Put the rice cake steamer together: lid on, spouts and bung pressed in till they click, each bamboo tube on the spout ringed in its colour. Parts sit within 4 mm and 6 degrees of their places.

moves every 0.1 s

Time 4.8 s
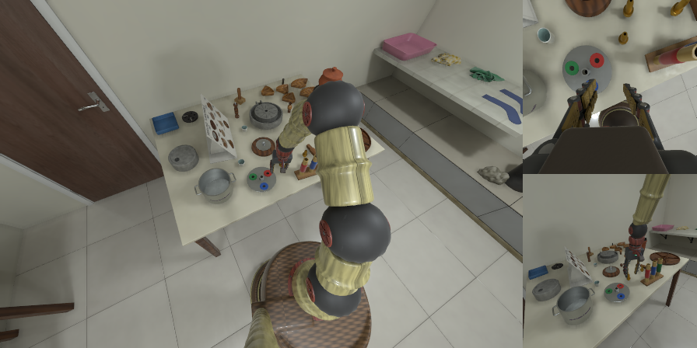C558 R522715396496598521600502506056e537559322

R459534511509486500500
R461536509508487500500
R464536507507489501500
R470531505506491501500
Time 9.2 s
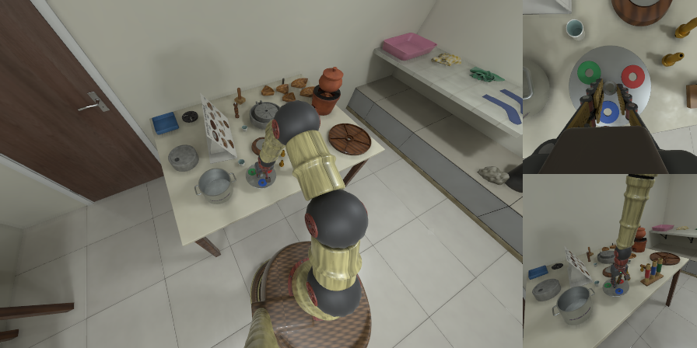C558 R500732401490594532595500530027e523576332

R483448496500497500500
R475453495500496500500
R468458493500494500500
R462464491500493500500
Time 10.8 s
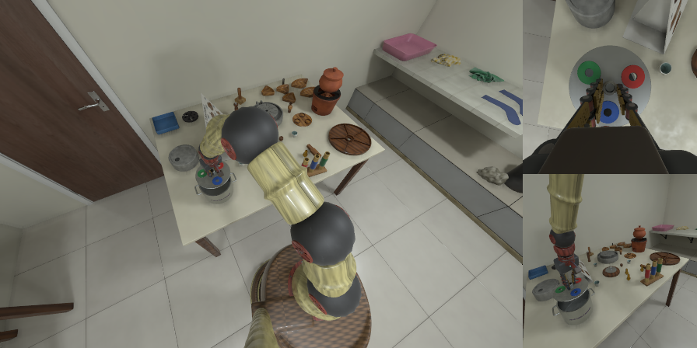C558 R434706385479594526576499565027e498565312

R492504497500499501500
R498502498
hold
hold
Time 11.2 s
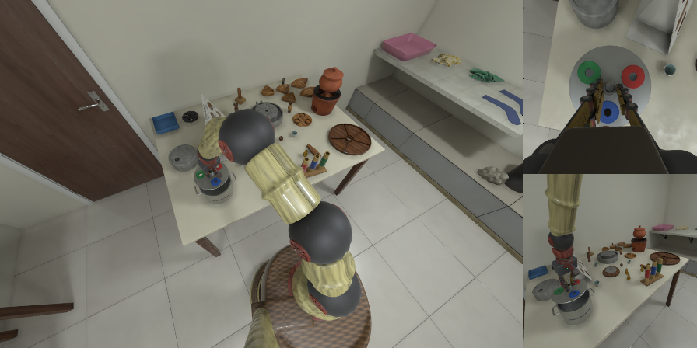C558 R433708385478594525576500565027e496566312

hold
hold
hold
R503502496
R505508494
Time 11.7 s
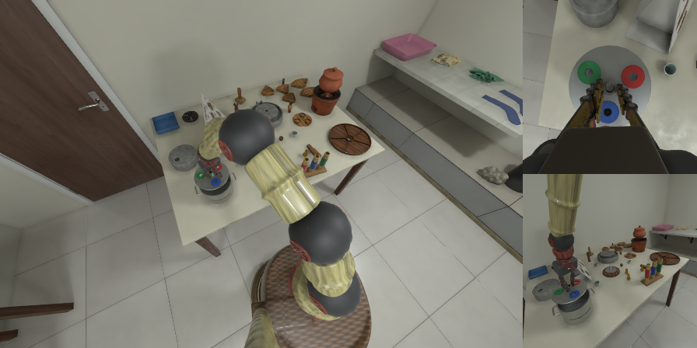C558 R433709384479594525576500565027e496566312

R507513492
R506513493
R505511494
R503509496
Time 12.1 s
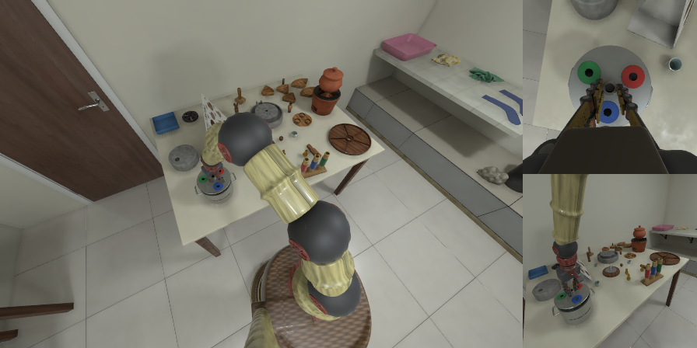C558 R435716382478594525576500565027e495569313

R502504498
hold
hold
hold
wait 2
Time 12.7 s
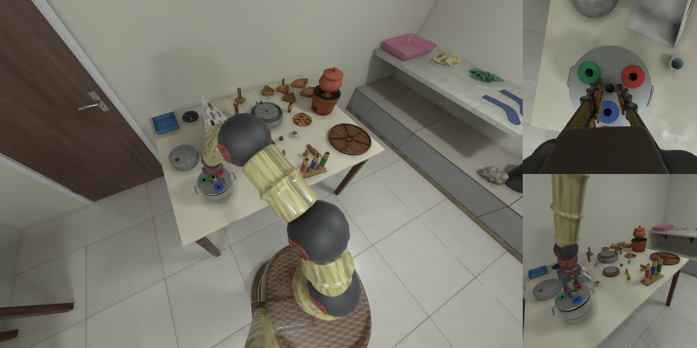C558 R435717382478594525576500565027e495570314

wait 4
R501499499
R501501499
R501503498
R501503499
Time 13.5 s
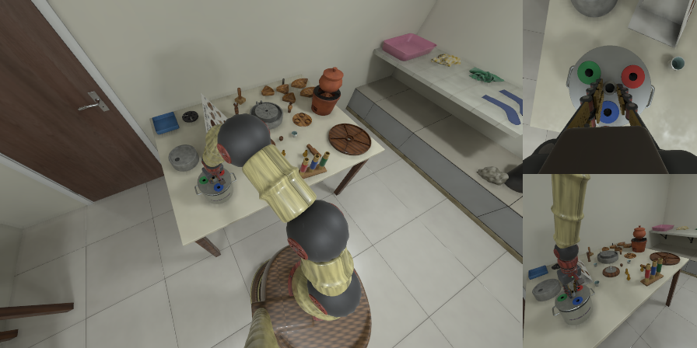C558 R435718382479594525576500565027e494571314

R502503499
R502502499
R502502499
R501502499
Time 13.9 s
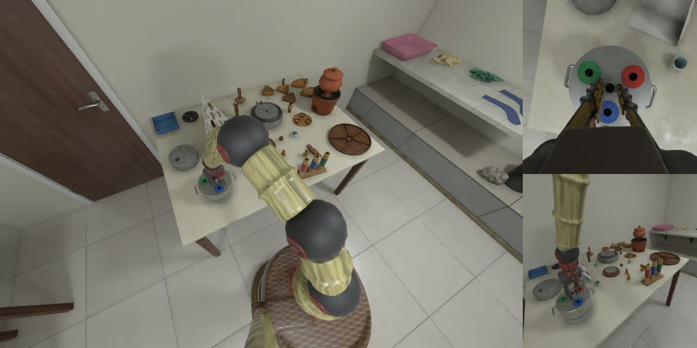C558 R435721382478594525576500565027e493573315

R501503499
R501505498
R501497499
hold
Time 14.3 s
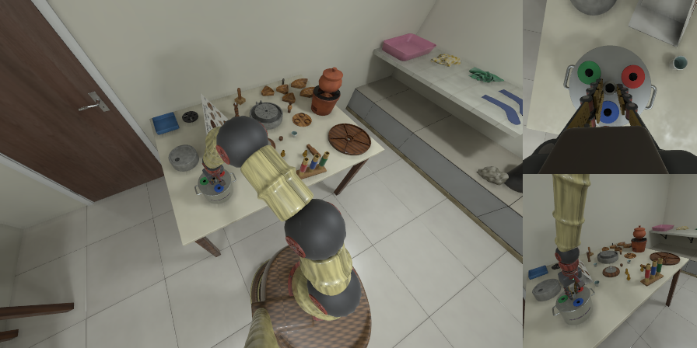C558 R435721383478594526576500565027e493573316

hold
hold
hold
hold
R501498498500500500515
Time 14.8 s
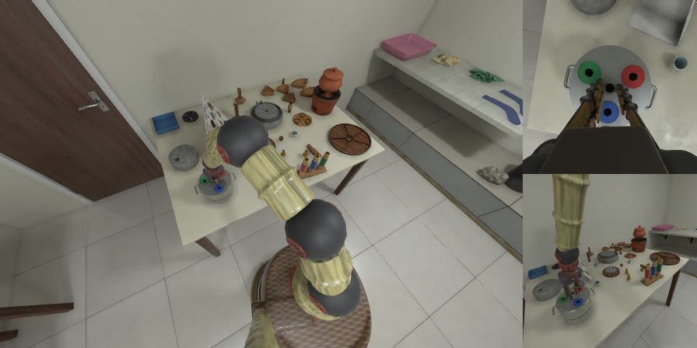C558 R435721382478594525576500565027e493573315

hold
hold
hold
hold
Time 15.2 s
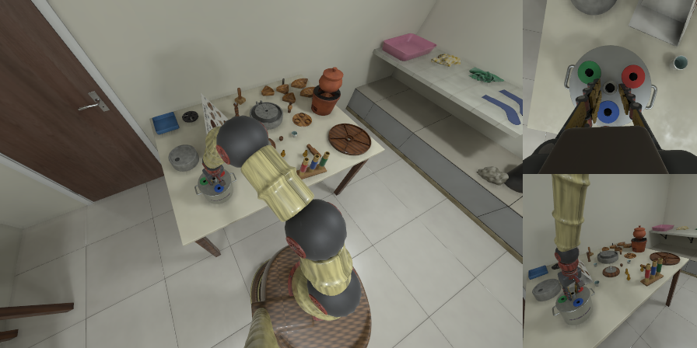C558 R435721382479594525576500565042e493573315

hold
hold
hold
R502488499500500500504
R502478499
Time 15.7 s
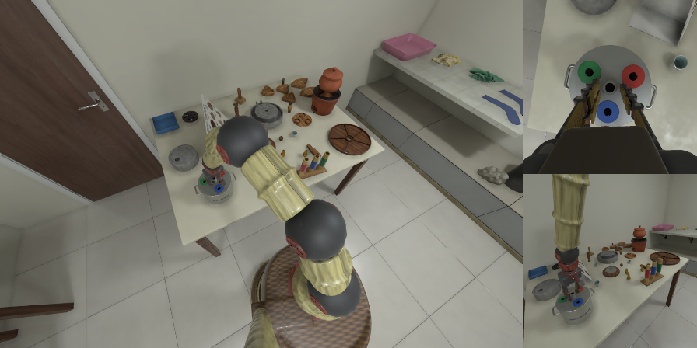C558 R435721382479594525576500565042e494572315

R505476501
R511483503500501500500
R523489510500504500500
R536493516500507500500
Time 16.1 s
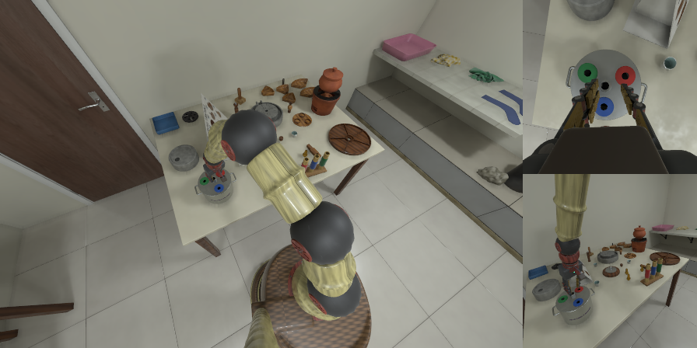C558 R438713384479594526577500564046e498567314

R546495520500508500500
R550495522501509500500
R552497522501509500500
R551498523501510500500
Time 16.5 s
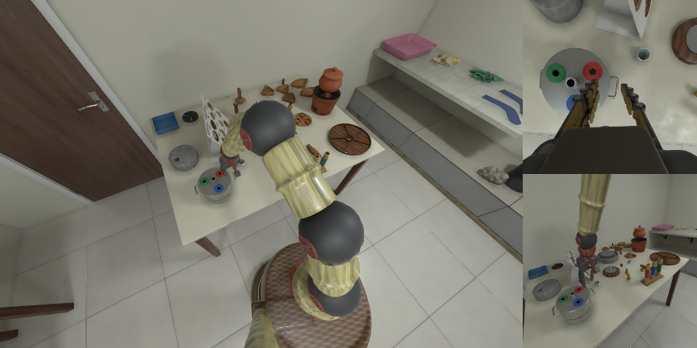C558 R459712393482594529585500553046e507565317

R551498523501510500500
R552500522501510500500
R552500522501509500500
R552500523501509500500
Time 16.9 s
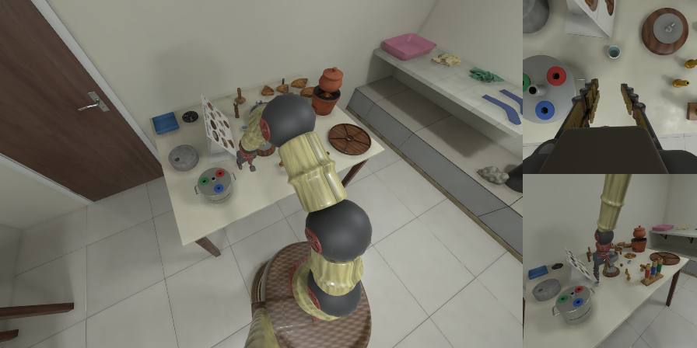C558 R480712403486594532591500541047e517564321

R552501523501510500500
R551503523501510500500
R551504523501509500500
R551505523501509500500
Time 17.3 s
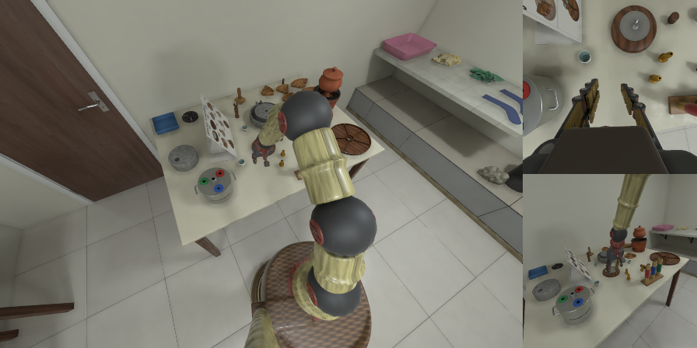C558 R501714413489593534596501528046e527567327

R551506522501509499500
R551509522501509499500
R550513522501509500500
R548518521500509500500
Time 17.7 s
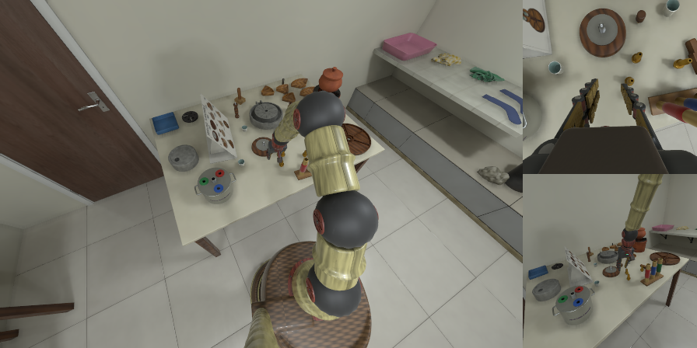C558 R522718423494593536599501515047e536572333

R540523517500507499500
R530527512501505499500
R518526506
R508521501501501500500
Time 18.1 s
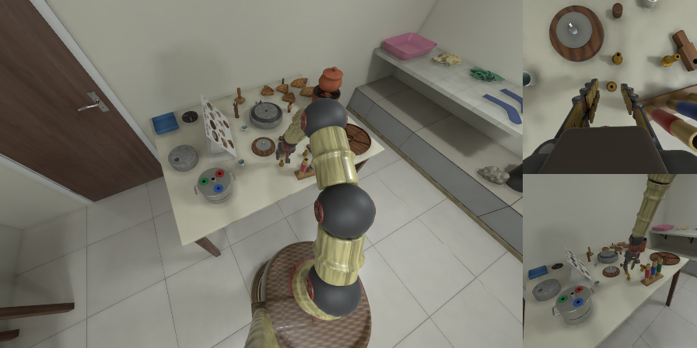C558 R534728429497593536600500508046e541581340

R502510500
hold
R500498499
hold
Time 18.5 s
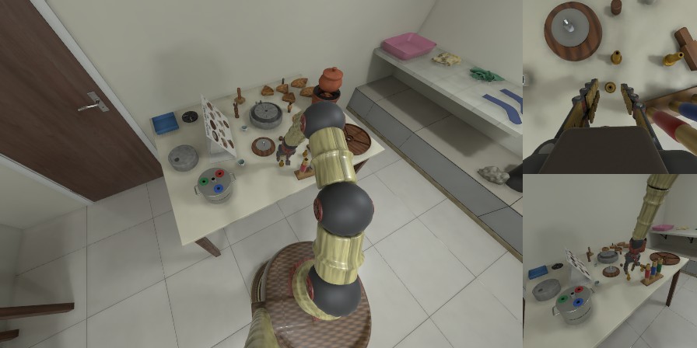C558 R535733429497593537600500507046e542583341

hold
hold
hold
R500499499
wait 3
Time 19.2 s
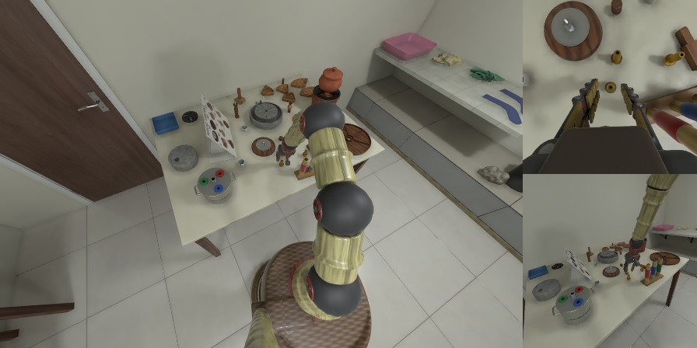C558 R535733429497593537600500507046e541584341

R502508500500500500492
R502518501
R502525500
R501523501
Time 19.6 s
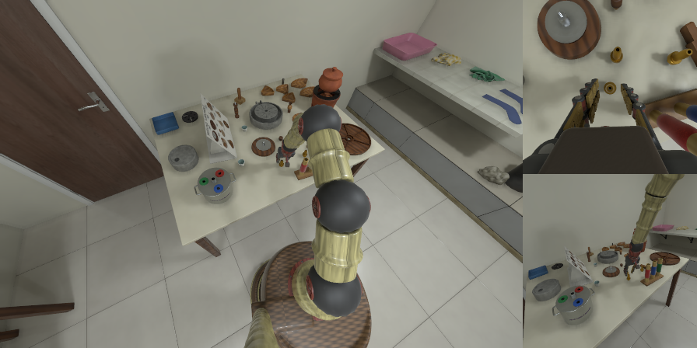C558 R535740430497593536600500507044e541589344

R501520499
R501514498
R501506498
hold
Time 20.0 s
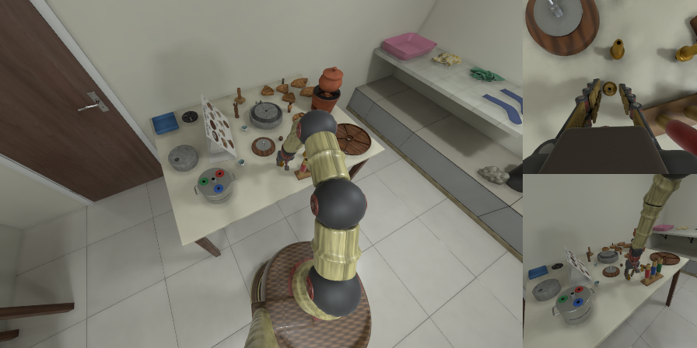C558 R535747430497593537600500507039e541594346

hold
R500498499500500500462
hold
hold
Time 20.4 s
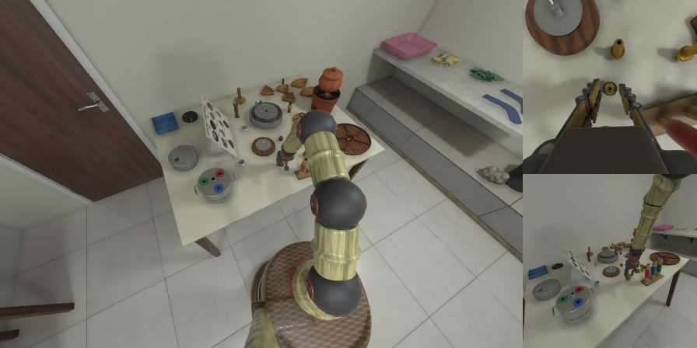C558 R535747430497593537600500507038e541594346

hold
hold
hold
hold
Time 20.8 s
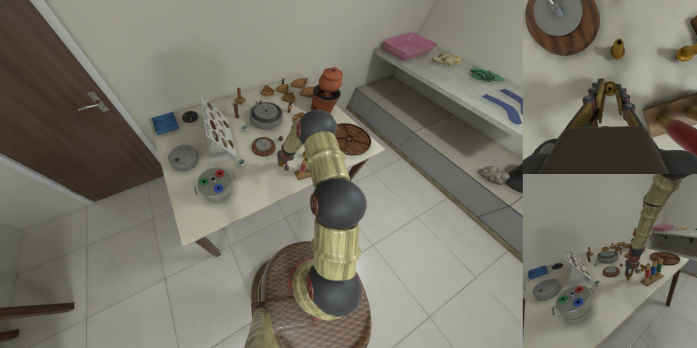C558 R535747430497593537600500507021e541594346

hold
hold
hold
hold
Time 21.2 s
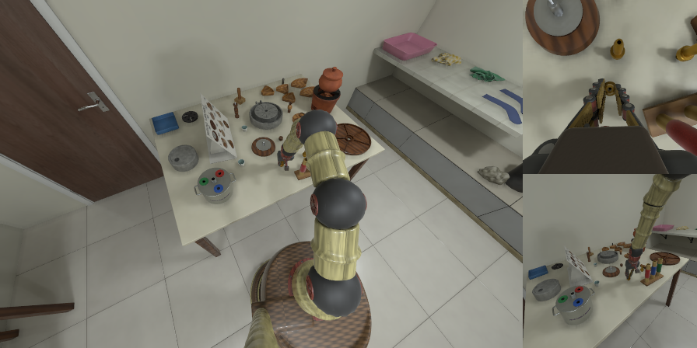C558 R535747430497593537600500507019e541594346

hold
R501497499
R501487499
R500475499
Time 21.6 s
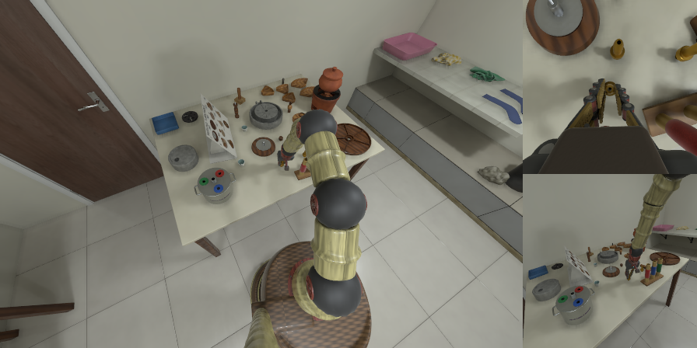C558 R535745429497593537600500507019e541593345

R496460497500499500500
R490452495500498500500
R481449492500497500500
R473453488499496500500
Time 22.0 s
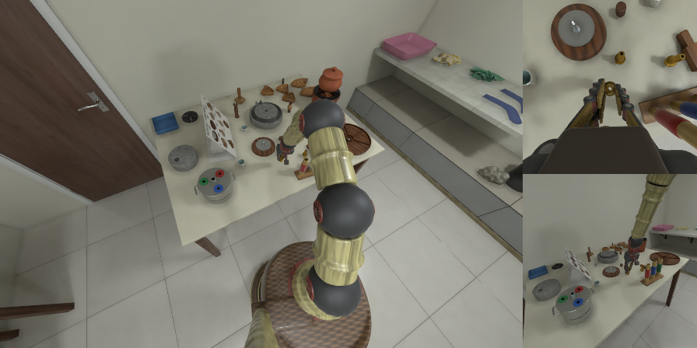C558 R531728428497593537600500509019e539579338

R466459485499494500500
R460465484500493500500
R456472482500492500500
R454476480500492500500
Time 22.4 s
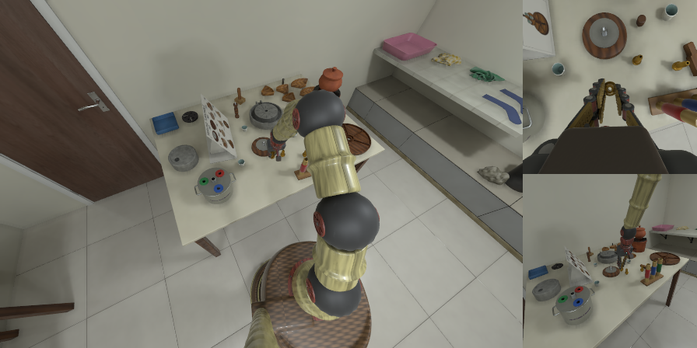C558 R515713421494593537598499519019e532568329

R453480479500491501500
R452483479499491501500
R451486479499491501500
R450488479500491500500
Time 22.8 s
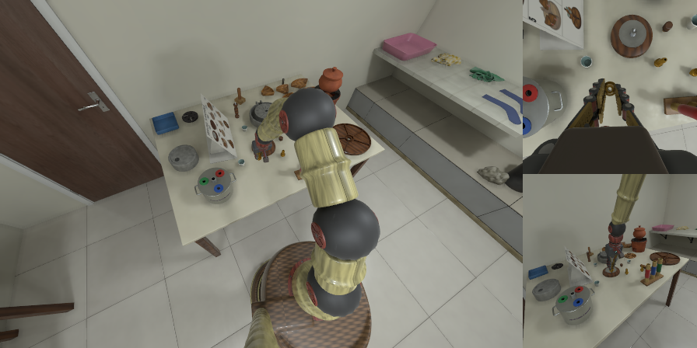C558 R495706413489593535595500531019e524563323

R450491478500490500500
R450492478500490501500
R450494478500490501500
R450495478500491501500
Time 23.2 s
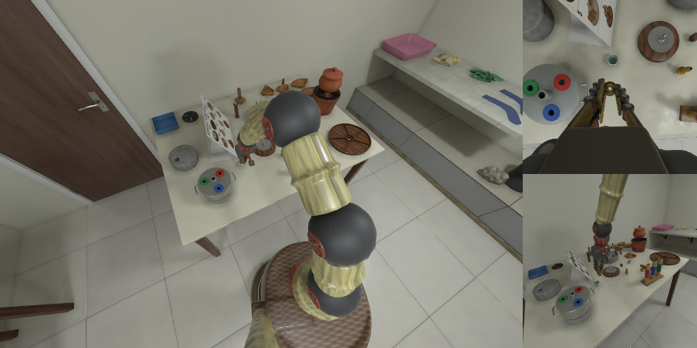C558 R474704404485593534590499544019e516561317

R450496478499491501500
R450497478500491501500
R451499478500491501500
R451501477500491501500
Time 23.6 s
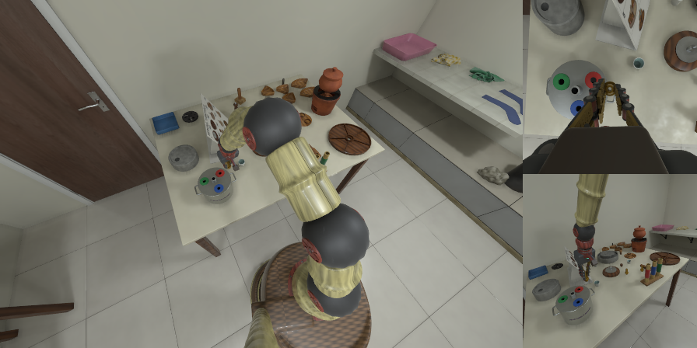C558 R452703395480593531584499555019e507562314

R450501478500491501500
R451502478500491500500
R453504479500491500500
R457506481500492501500
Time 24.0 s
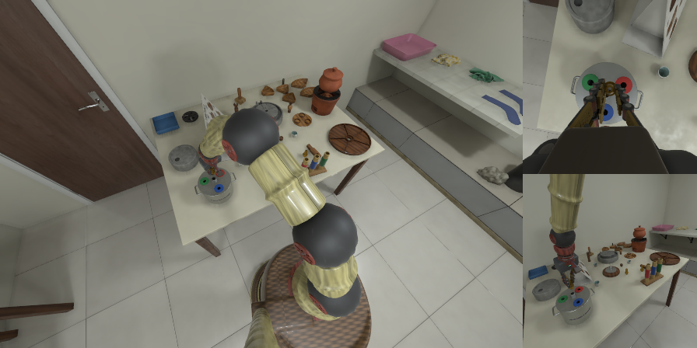C558 R432705387477593528576499565019e497566311

R466508485500494501500
R477509489500496501500
R489511494
R497511497500499501500
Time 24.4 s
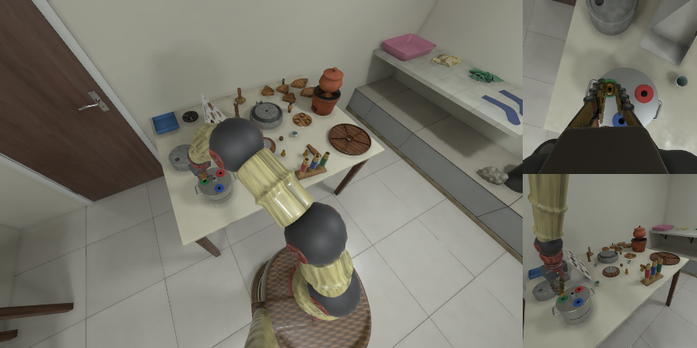C558 R421710382475593527572499570019e491570311

R501507498
hold
hold
hold
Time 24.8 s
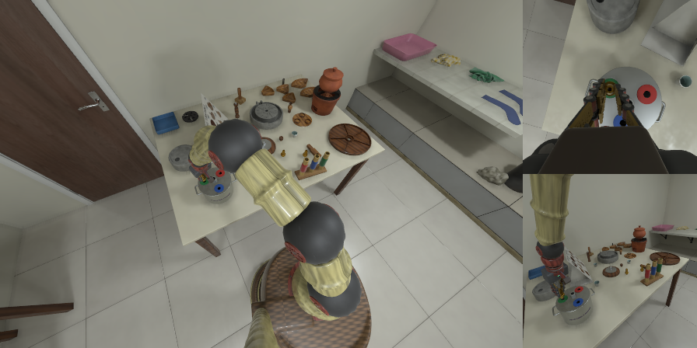C558 R420712382474593526571500570019e490572311

hold
hold
R502497500
hold
hold
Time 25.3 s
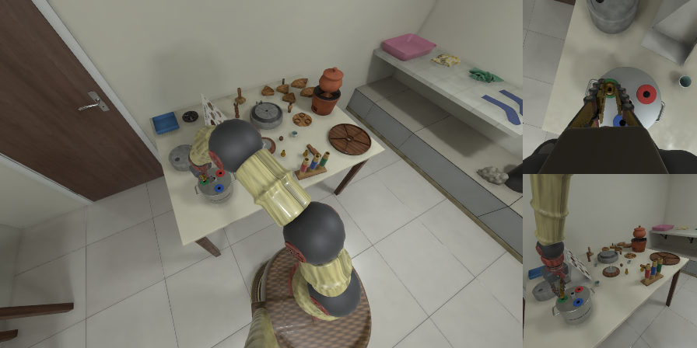C558 R421712382474593526571500570019e490571311

hold
hold
R501499498
R501500498
R502501498
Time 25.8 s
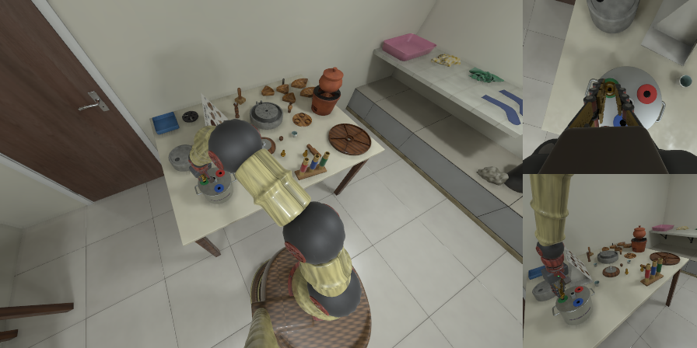C558 R421713382475593526571500570019e490572311

R502501499
R502502499
R501503499
R501503499
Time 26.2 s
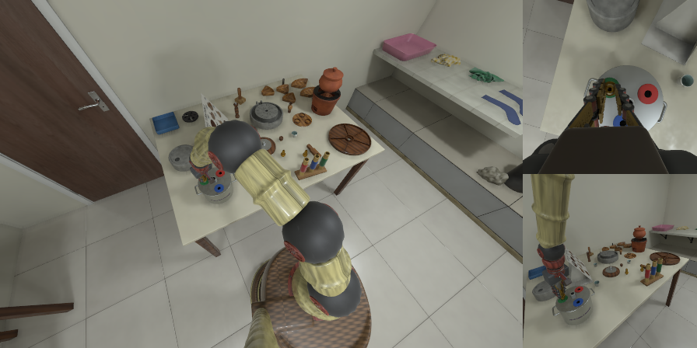C558 R421715382475593526571500570019e489573312

R501503499
R501504499
R501504499
R501504499
